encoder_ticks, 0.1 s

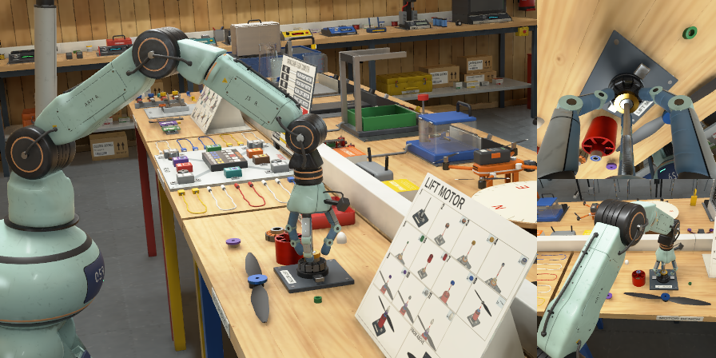R joints 14 44 75 2 54 145, 577 -146 61, -1 0 -100, -94 -34 1, 41, tips 0 -28 147, 25 14 147, -25 15 147. Torso joints 292. Base. Camera 602 -1868 662, -6 97 -25, 100 5 -6
2205,2553,2905,2067,2664,3702,41,0,-28,147,25,14,147,-25,15,147,292,0,0,2048

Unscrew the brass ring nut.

2206,2553,2904,2070,2665,3935,41,0,-28,147,25,15,147,-25,15,147,292,0,0,2048
